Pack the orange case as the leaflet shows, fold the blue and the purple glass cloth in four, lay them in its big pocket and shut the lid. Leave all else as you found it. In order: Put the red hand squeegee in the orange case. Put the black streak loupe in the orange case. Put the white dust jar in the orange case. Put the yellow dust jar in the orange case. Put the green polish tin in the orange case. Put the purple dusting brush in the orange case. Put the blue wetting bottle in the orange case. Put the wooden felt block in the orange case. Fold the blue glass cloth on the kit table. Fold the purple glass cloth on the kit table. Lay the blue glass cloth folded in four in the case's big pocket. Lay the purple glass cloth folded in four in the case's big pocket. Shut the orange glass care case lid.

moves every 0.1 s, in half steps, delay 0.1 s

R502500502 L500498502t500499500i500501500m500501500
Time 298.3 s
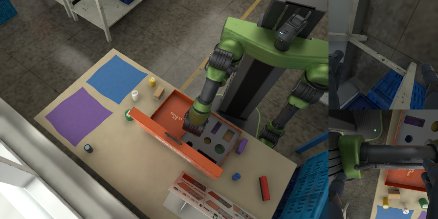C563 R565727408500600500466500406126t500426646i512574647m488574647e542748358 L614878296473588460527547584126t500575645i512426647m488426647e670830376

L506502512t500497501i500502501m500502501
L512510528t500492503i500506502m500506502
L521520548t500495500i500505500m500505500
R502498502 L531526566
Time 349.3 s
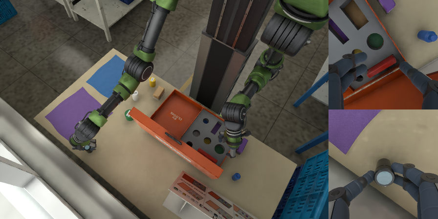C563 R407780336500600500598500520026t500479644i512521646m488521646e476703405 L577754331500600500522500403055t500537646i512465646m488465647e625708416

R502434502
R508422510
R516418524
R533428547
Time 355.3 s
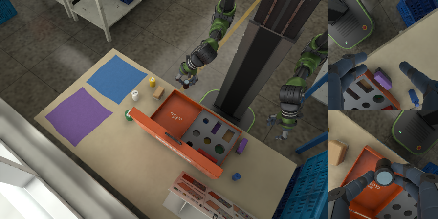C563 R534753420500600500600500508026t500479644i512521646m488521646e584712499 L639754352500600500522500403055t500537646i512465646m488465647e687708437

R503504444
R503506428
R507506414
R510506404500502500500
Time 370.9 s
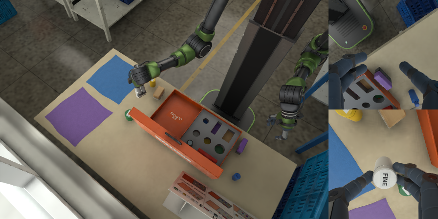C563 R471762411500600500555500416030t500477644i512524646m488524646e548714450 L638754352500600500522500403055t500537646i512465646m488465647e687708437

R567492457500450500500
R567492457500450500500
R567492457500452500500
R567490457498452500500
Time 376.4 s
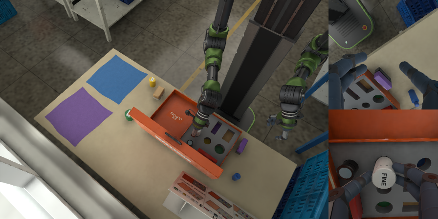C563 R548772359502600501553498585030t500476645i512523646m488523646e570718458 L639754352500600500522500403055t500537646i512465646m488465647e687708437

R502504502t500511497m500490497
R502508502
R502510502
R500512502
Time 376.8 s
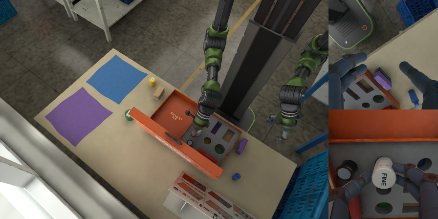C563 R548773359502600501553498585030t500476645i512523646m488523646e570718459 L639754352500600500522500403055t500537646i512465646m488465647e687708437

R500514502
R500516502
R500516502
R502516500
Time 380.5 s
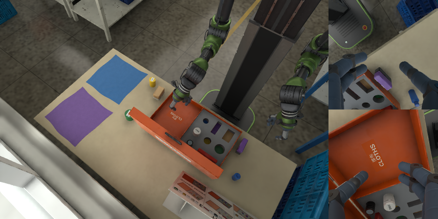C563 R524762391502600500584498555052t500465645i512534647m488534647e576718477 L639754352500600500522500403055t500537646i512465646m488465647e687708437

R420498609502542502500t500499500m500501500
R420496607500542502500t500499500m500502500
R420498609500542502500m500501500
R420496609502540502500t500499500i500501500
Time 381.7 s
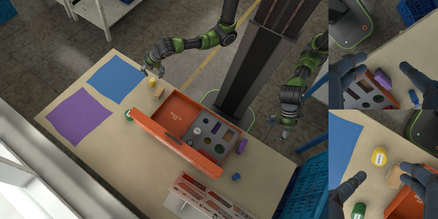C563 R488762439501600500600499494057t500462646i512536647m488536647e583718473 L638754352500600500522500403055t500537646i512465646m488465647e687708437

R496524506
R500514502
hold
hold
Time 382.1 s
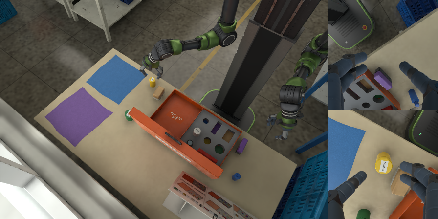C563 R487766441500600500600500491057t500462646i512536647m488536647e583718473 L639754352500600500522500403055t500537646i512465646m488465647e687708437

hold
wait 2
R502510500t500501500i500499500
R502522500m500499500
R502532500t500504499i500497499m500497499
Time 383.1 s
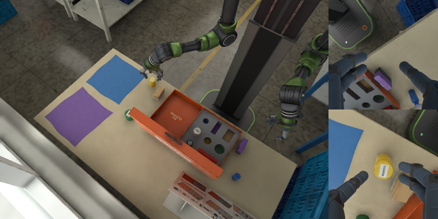C563 R487772440500600500600500491051t500466645i512534646m488534646e583718473 L639754352500600500522500403055t500537646i512465646m488465647e687708437

R502532500t500500501i500499500m500499500
R502522500t500499500
Ri500501500
Rt500499500
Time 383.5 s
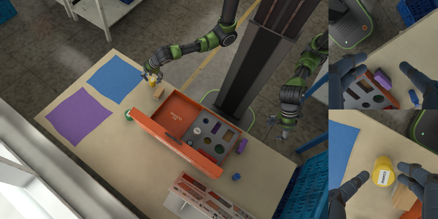C563 R487778440500600500600499491048t500467646i512532646m488532646e583718473 L639754352500600500522500403055t500537646i512465646m488465647e687708437

hold
hold
Rt500508500i500492500m500492500
Rt500512500i500488500m500488500
Rt500513500i500488500m500488500
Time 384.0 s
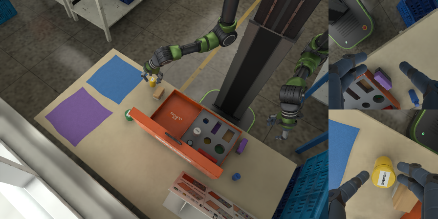C563 R487778440500600500600500491043t500469646i512530647m488529647e583718473 L639754352500600500522500403055t500537646i512465646m488465647e687708437

Rt500505500i500496500m500497500
Rt500504498i500498499m500498499
Rt500509496i500494498m500494498
Rt500513495i500491497m500491497
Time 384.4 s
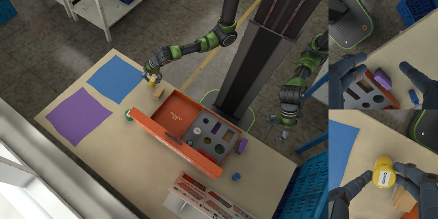C563 R487778440500600500600500491032t500475646i512524647m488524647e583718473 L639754352500600500522500403055t500537646i512465646m488465647e687708437

Rm500491497
Ri500489497m500489497
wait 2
R500486502
R500472502
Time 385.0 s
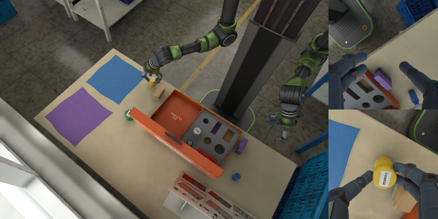C563 R487778440500600500600500491030t500477645i512524646m488523646e583718473 L638754352500600500522500403055t500537646i512465646m488465647e687708437

R500452502
R502438500
R506428494500498500500
R514424484500494500500
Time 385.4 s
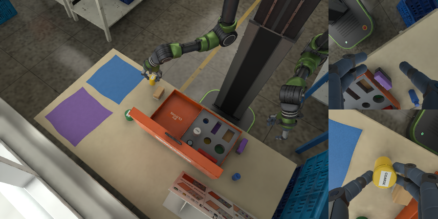C563 R487773440500600500600500491030t500477645i512524646m488523646e583718473 L638754352500600500522500403055t500537646i512465646m488465647e687708437

R531434464500486500500
R549450445502478500500
R567470423502470498500
R577484409500466498500
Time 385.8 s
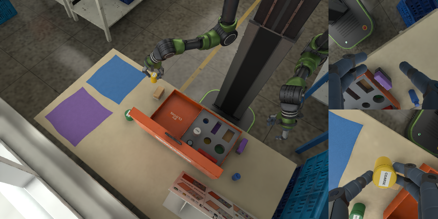C563 R490762436500600500600500497030t500477645i512524646m488523646e584718474 L638754352500600500522500403055t500537646i512465646m488465647e687708437

R584492401500462498500
R586496397500460498500
R588496397500460498500
R588498397500460498500
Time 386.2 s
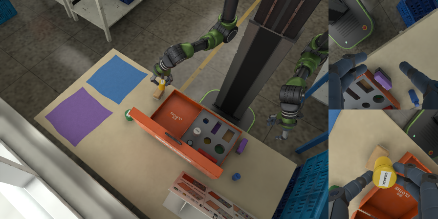C563 R503760421500600501599500517030t500477645i512524646m488523646e584717479 L639754352500600500522500403055t500537646i512465646m488465647e687708437

R588498397500460498500
R588498395500460498500
R588498395500460498500
R586498395498460498500
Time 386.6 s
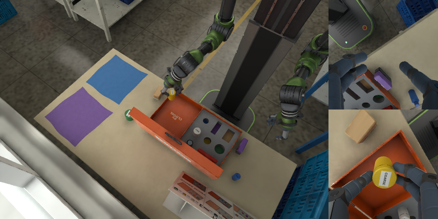C563 R517760404500600502592499538030t500477645i512524646m488523646e580718481 L639754352500600500522500403055t500537646i512465646m488465647e687708437

R586498395498460498500
R588498395500460498500
R588496395500460498500
R588496395500460498500
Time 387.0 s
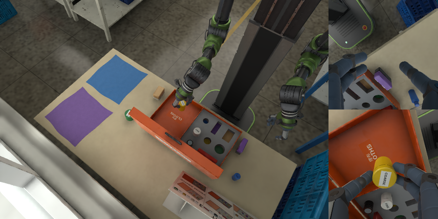C563 R530759388500600503582498557030t500477645i512524646m488523646e574718476 L639754352500600500522500403055t500537646i512465646m488465647e687708437

R588496397500460498500
R588496397500460498500
R588496397500460498500
R586496397500462498500
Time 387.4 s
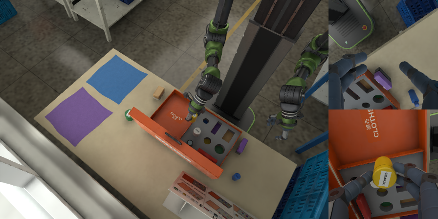C563 R544759371500600504567497574030t500477645i512524646m488523646e571719465 L639754352500600500522500403055t500537646i512465646m488465647e687708437

R584498401500462498500
R577504409500464498500
R561520429500472498500
R543536453498480498500
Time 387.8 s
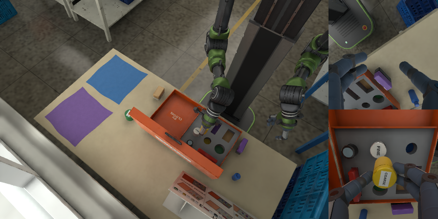C563 R557759355500600504550496586030t500477645i512524646m488523646e570718453 L639754352500600500522500403055t500537646i512465646m488465647e687708437

R524550474
R512554490
R504548498
R500538502
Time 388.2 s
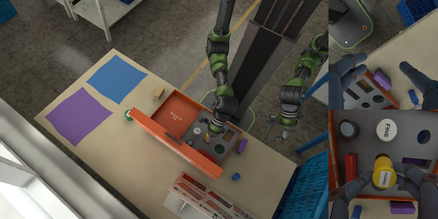C563 R563766348500600504543496590030t500477645i512524646m488523646e571717448 L639754352500600500522500403055t500537646i512465646m488465647e687708437

R500522502
R500510502500500500500
R500502502
hold
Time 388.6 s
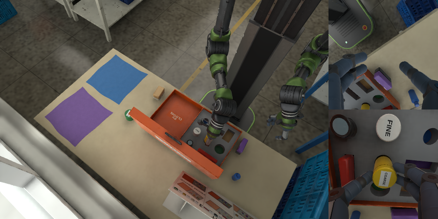C563 R563771348500600504542496590030t500477645i512524646m488523646e571717448 L639754352500600500522500403055t500537646i512465646m488465647e687708437

hold
R500500502t500510497i500488496
R500504502
R500506502
R500506502
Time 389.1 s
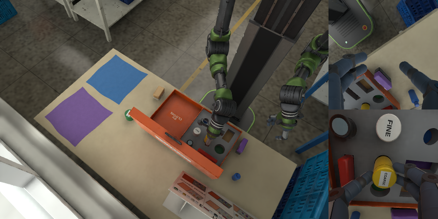C563 R563772348500600504542496590030t500476645i512523646m488523646e571717448 L639754352500600500522500403055t500537646i512465646m488465647e687708437

R500506502
R500506502
R500508502
R500510502
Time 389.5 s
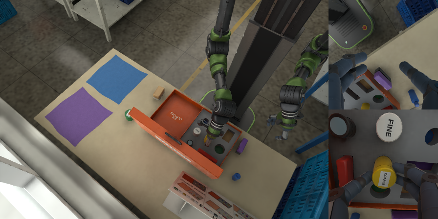C563 R563773348500600504542496590030t500476645i512523646m488523646e571717448 L639754352500600500522500403055t500537646i512465646m488465647e687708437

R500512502
R500514502
R500514502
R500514502
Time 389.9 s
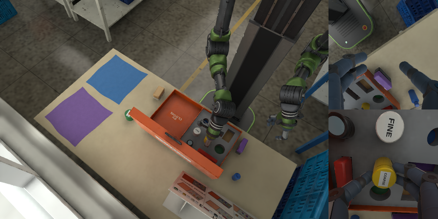C563 R563775348500600504542496590030t500476645i512523646m488523646e571717448 L639754352500600500522500403055t500537646i512465646m488465647e687708437

R500512502
R500512502
hold
hold
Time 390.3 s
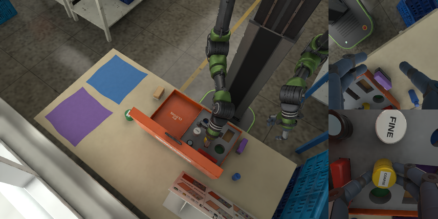C563 R563777348500600504542496590030t500476645i512523646m488523646e571717448 L639754352500600500522500403055t500537646i512465646m488465647e687708437

hold
Rt500508499i500492498m500492498
Rt500503499i500497499m500497499
Rt500499500i500501500m500501500
R502502502t500498500i500502500m500502500
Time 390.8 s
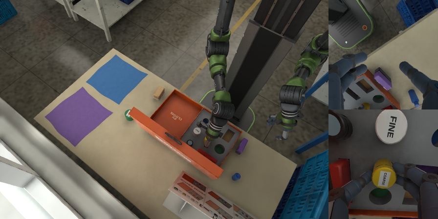C563 R562778348500600504542496590030t500476645i512523646m488523646e571717448 L639754352500600500522500403055t500537646i512465646m488465647e687708437

Rt500497500i500503500m500503500
Rt500496500i500504500m500504500
Rt500495500i500505500m500506500
hold
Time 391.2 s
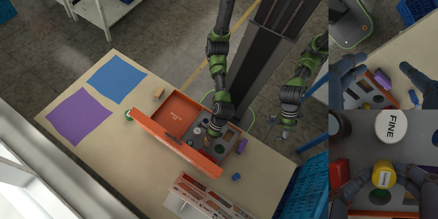C563 R563778348500600504542496590036t500473645i512526646m488526646e571717448 L639754352500600500522500403055t500537646i512465646m488465647e687708437

hold
hold
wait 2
R500484502
R500468502t500498500i500501500m500501500
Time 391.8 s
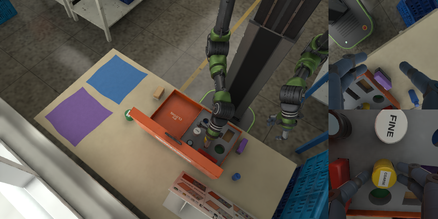C563 R563778348500600504542496590044t500469645i512530646m488531646e571717448 L639754352500600500522500403055t500537646i512465646m488465647e687708437

R498448502
R494436506500502500500t500498500i500502500m500502500
R480432514500506500500
R460438527500514500500t500498500i500503500m500503500
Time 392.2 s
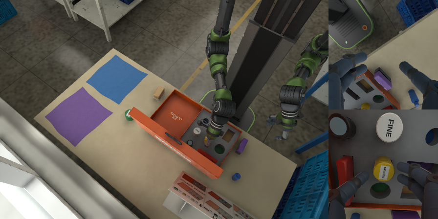C563 R562772348501600504543496590047t500467645i512531646m488531646e571717448 L639754352500600500522500403055t500537646i512465646m488465647e687708437

R431456545500524500500m500502500
R405474559498532500500t500497500i500503500m500503500
R391488568498538502500
R383494572498540502500t500497500i500503500m500503500
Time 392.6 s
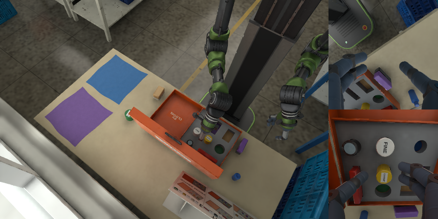C563 R553764354501600503552497585051t500466645i512534646m488534646e570718452 L639754352500600500522500403055t500537646i512465646m488465647e687708437

R381498574500540502500
R381498574500540502500t500497500i500503500m500503500
R383498572500540502500m500502500
R383498574500540502500t500497500i500503500m500503500
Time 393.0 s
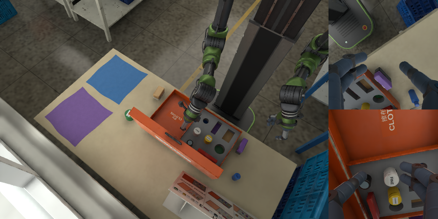C563 R535763365501600502569497572056t500463645i512536646m488536646e569718459 L639754352500600500522500403055t500537646i512465646m488465647e687708437

R383498574498540502500m500502500
R381496574498540502500t500498500i500503500m500503500
R381498572498540502500m500502500
R381496572500542502500t500497500i500503500m500503500
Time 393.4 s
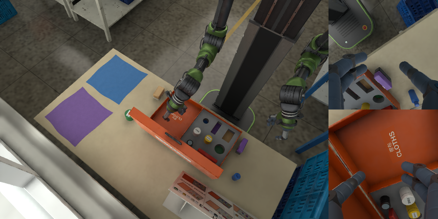C563 R516763376502600501584498555062t500460645i512539646m488539646e568719462 L639754352500600500522500403055t500537646i512465646m488465647e687708437

R381498570500540502500m500502500
R381498566500540504500t500497500i500502500m500503500
R379500552500538504500m500502500
R377502536500534502500t500498500i500502500m500502500
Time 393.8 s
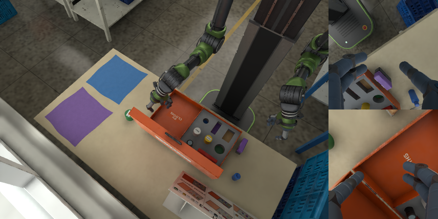C563 R496763387501600500594499535067t500458645i512541646m488541646e565718460 L639754352500600500522500403055t500537646i512465646m488465647e687708437

R374504512500530502500
R374506492500526502500t500498500i500503500m500502500
R376508476500524502500
R382510470500522502500t500498500m500502500
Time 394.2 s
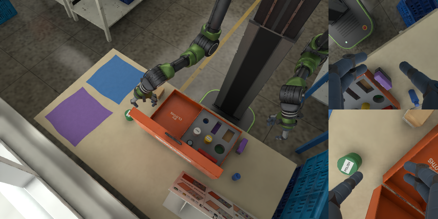C563 R476763391501600500598499518070t500456645i512543646m488543646e556716453 L638754352500600500522500403055t500537646i512465646m488465647e687708437

R400512472500518502500
R422518479500514502500
R452526487
R478530494
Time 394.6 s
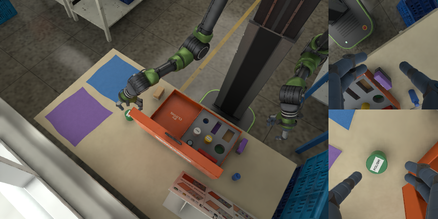C563 R459766386501600500600499507073t500454645i512544646m488544646e543711443 L638754352500600500522500403055t500537646i512465646m488465647e687708437

R494524498
hold
R502504502500500500500
hold
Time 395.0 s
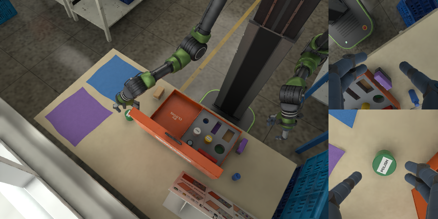C563 R456770385500600500600500505073t500454645i512544646m488545646e540710442 L638754352500600500522500403055t500537646i512465646m488465647e687708437

hold
R502508502t500502500i500499500m500499500
R502518502t500501500
R504526502t500505500i500496500m500496500
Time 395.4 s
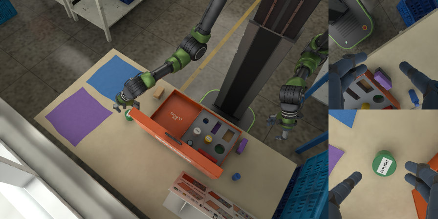C563 R456771385500600500600500505073t500455645i512544646m488544646e540710442 L638754352500600500522500403055t500537646i512465646m488465647e687708437

R504530502t500503500
R504532502t500505500
R504534502t500502500i500498500m500497500
R502530502t500505500i500497500m500497500
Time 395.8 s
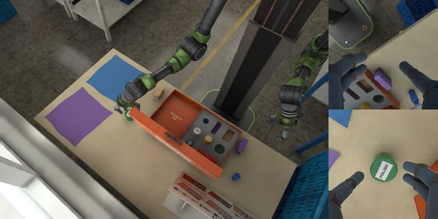C563 R457776386500600500600500505065t500459645i512541646m488541646e540710442 L638754352500600500522500403055t500537646i512465646m488465647e687708437

R502526502t500500501i500499500m500499500
R502518502
Rt500498500
hold
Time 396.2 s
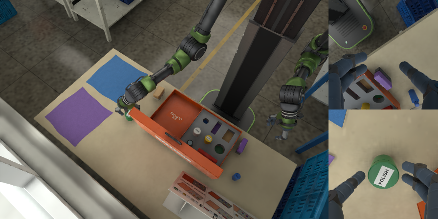C563 R457780386500600500600500505063t500460646i512539646m488539646e540709441 L638754352500600500522500403055t500537646i512465646m488465647e687708437

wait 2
Rt500508500i500492500m500492500
Rt500512500i500488500m500488500
Rt500512500i500488500m500488500
Rt500511500i500489500m500489500
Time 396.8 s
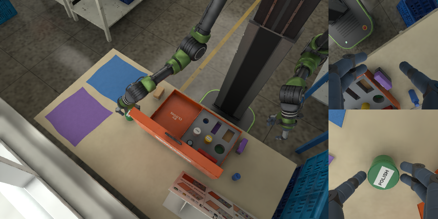C563 R457781386500600500600500505053t500465645i512534646m488534646e540709441 L638754352500600500522500403055t500537646i512465646m488465647e687708437

Rt500502500i500501500m500499500
Rt500507498i500497499m500496499
Rt500512496i500493498m500492497
hold
Rt500513497i500489498m500488498
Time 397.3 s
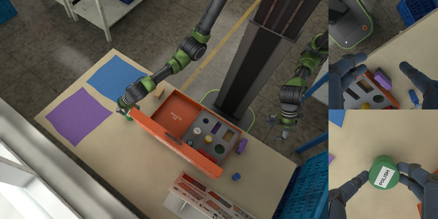C563 R457781386500600500600500505045t500469645i512531646m488531647e540709441 L638754352500600500522500403055t500537646i512465646m488465647e687708437

Rm500487498
hold
hold
R500484500
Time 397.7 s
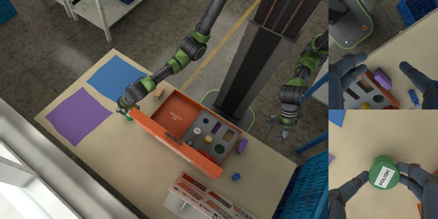C563 R457781386500600500600500505044t500469645i512530646m488531647e540709441 L638754352500600500522500403055t500537646i512465646m488465647e687708437

R500470500
R500452500
R502438502
R508424504
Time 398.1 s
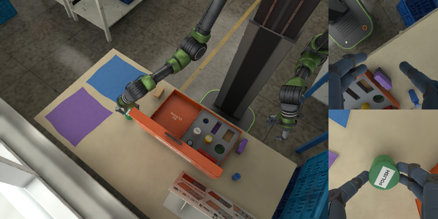C563 R456776386500600500600500505044t500469645i512530646m488531647e540710441 L638754352500600500522500403055t500537646i512465646m488465647e687708437

R518416506500498500500
R542422511500492500500
R568436515500486500500
R596454524500480500500
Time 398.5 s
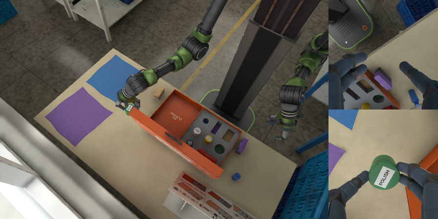C563 R460764386500600500600500507044t500469645i512530646m488531647e542711443 L638754352500600500522500403055t500537646i512465646m488465647e687708437

R614466528500476500500
R626476530500472500500
R630482526500470500500
R628486512500470500500
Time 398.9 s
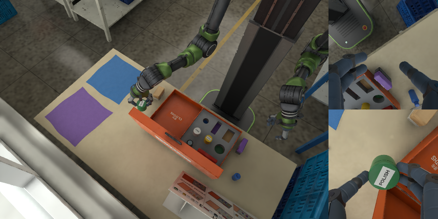C563 R477759390499600500598501521044t500469645i512530646m488531647e555716452 L638754352500600500522500403055t500537646i512465646m488465647e687708437

R624490492500468500500
R621494468500468498500
R617498450500466498500
R615500438500464498500
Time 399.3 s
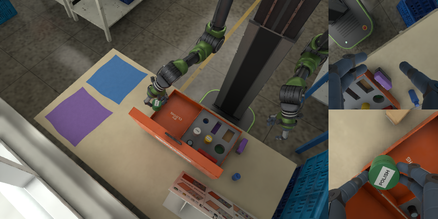C563 R497757389499600500593501537044t500469645i512530646m488531647e566718461 L639754352500600500522500403055t500537646i512465646m488465647e687708437

R613502432500464498500
R613502430500464498500
R613502428500464498500
R615502428500464498500
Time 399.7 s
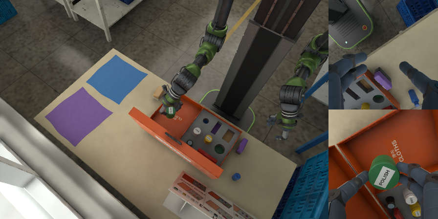C563 R515758378500600500584500555044t500469645i512530646m488531647e568719463 L638754352500600500522500403055t500537646i512465646m488465647e687708437

R615502428500464498500
R615502428500464498500
R613502428498464498500
R613502428498464498500
